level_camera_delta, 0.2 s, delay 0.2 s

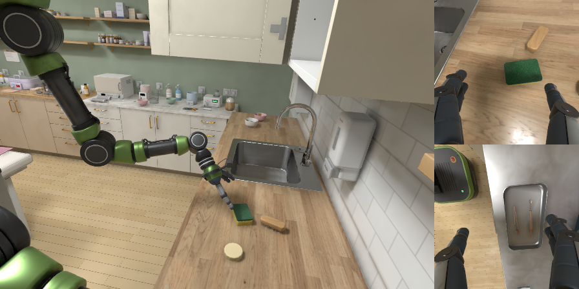R -72 623 178, 0 100 0, 98 0 -18, 126, tips 0 -75 146, 12 74 147, -12 74 147. L 82 556 773, 62 77 11, -2 16 -99, 126, tips 0 75 145, 12 -74 147, -12 -74 147. Camera 1568, 2 42 91, 100 -5 0

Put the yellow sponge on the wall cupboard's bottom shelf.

R500500500500500500500 L532509467482480496500
